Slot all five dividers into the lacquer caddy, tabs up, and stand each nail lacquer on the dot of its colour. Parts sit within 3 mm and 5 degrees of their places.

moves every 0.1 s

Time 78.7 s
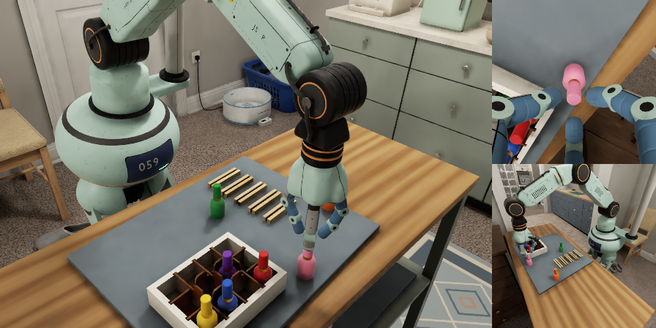C533 R533618380500600500573500431028t500478646i519511646m481511646e479521439

hold
R500504500500500499500
R501509500
R501510500
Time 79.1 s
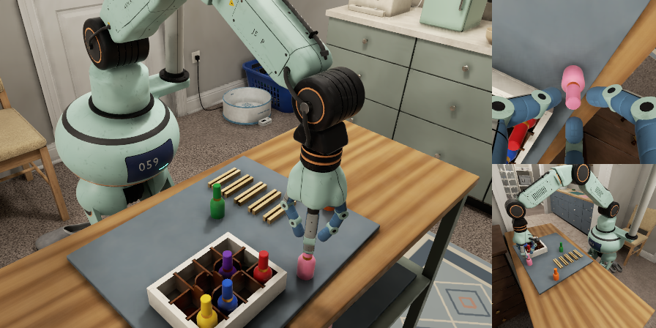C533 R533621380500600500573500431028t500478646i519511646m481511646e479522439

R500509500t500504500i497498500m504498500
R500507500
R500504500i497498500m504498500
R500502500t500504500i496498500m504497500
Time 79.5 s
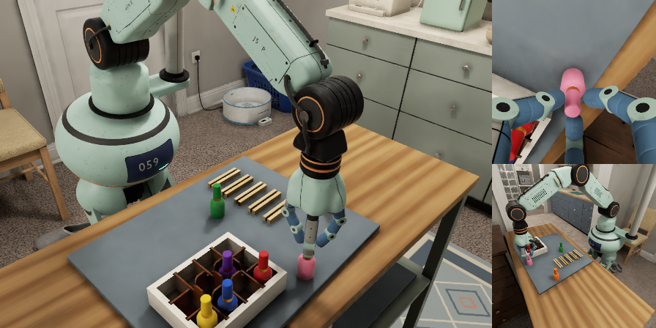C533 R533623380500600500573500431021t500482646i516509646m485509646e480523438

Rt500504500m504497500
Ri496498500m504497500
Rt500504500i496498500m504497500
Rt500499500m500500499
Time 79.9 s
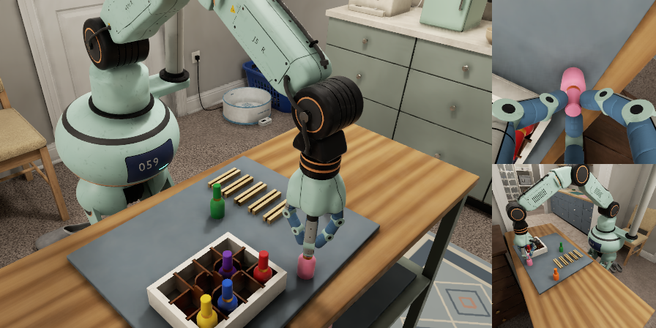C533 R533623380500600500573500431014t500485647i513508646m487507647e480523438

Ri496498500m499500499
Rt500503498i497498498m505497497
Rt500509497i491495495m512493495
Rt500511495i490494493m514492493
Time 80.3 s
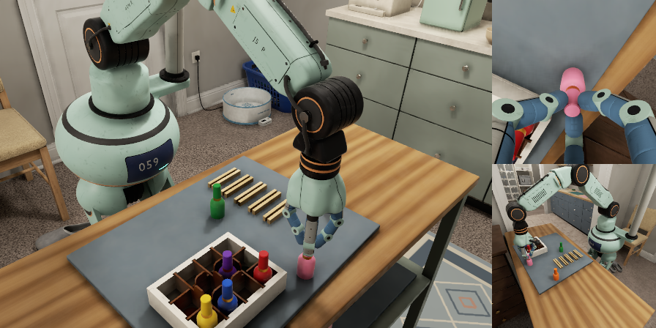C533 R533623380500600500573500431011t500485646i511506646m489507646e480523438

Rt500510496
Rt500509496
hold
hold
